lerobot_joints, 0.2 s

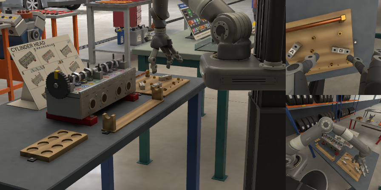R joints 45 57 -36 78 16 64 26, 310 -611 90, -3 -3 -100, -64 -76 5, 88, tips 0 -57 176, 30 122 159, 0 54 178, -30 124 157. Torso joints 806. Base. Camera 327 1646 614, 3 -96 -29, -100 -3 -1
{"j1.pos": 45.0, "j2.pos": 56.8, "j3.pos": -35.6, "j4.pos": 78.1, "j5.pos": 15.8, "j6.pos": 64.1, "j7.pos": 26.0, "grip.pos": 58, "thumb_x.pos": 0.0, "thumb_y.pos": -57.1, "thumb_z.pos": 175.6, "index_x.pos": 30.3, "index_y.pos": 122.3, "index_z.pos": 159.1, "middle_x.pos": 0.0, "middle_y.pos": 53.8, "middle_z.pos": 178.1, "ring_x.pos": -30.3, "ring_y.pos": 124.5, "ring_z.pos": 157.1, "t1.pos": 806.4, "forward.pos": 0.0, "left.pos": 0.0, "turn_left.pos": 0.0}

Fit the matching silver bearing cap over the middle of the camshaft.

{"j1.pos": 47.9, "j2.pos": 60.0, "j3.pos": -36.1, "j4.pos": 73.9, "j5.pos": 17.4, "j6.pos": 65.3, "j7.pos": 28.9, "grip.pos": 57, "thumb_x.pos": 0.0, "thumb_y.pos": -57.5, "thumb_z.pos": 175.4, "index_x.pos": 30.3, "index_y.pos": 126.0, "index_z.pos": 155.6, "middle_x.pos": 0.0, "middle_y.pos": 54.3, "middle_z.pos": 178.1, "ring_x.pos": -30.3, "ring_y.pos": 124.9, "ring_z.pos": 157.3, "t1.pos": 806.5, "forward.pos": 0.0, "left.pos": 0.0, "turn_left.pos": 0.0}
